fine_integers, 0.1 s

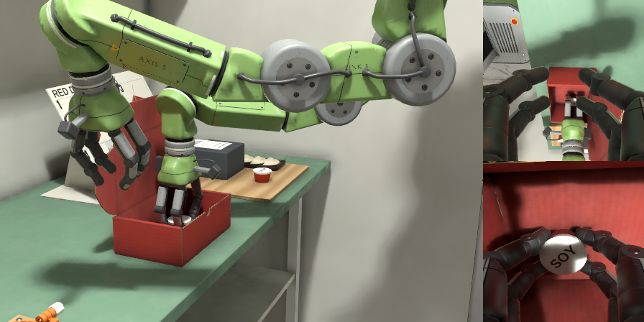R 510 40 26, 3 -2 -100, 0 100 -2, 23, tips 19 -19 146, 18 20 146, -18 20 146, -18 -20 146. L 472 309 209, 0 -31 -95, 100 0 0, 30, tips 18 23 146, 18 -23 147, -18 -23 147, -18 23 147. Base. Camera -69 1089 489, 37 -89 -27, -92 -39 1
51030,3978,2623,44,31071,-325,2290,1894,-1940,14620,1842,1950,14602,-1842,1976,14634,-1842,-2042,14594,47173,30920,20928,20504,20516,-3270,2970,1842,2281,14640,1842,-2289,14682,-1842,-2289,14682,-1842,2293,14680,0,0,0

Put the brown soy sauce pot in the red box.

51152,4521,3183,46,31009,-227,790,1870,-862,14258,1842,463,14067,-1842,363,14059,-1842,-548,14070,47175,30928,20925,20504,20515,-3271,2955,1842,2250,14672,1842,-2322,14691,-1842,-2321,14691,-1842,2325,14688,4,-10,-2
